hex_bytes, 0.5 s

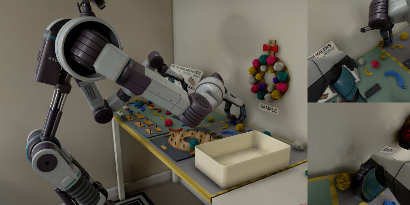R 429 593 1539, 0 100 -1, 95 0 -31, 17, tips 21 39 153, 34 76 154, 9 77 154. L 112 469 1675, 0 100 1, -89 0 -45, 119, tips 21 14 152, 30 -130 154, 6 -130 154. Base. Camera 620, -1 29 96, 100 5 0

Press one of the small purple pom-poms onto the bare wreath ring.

7F58027117FE8037E4FB6800800800800800800800800800800800800800800800000800800800800800800800800800800800800
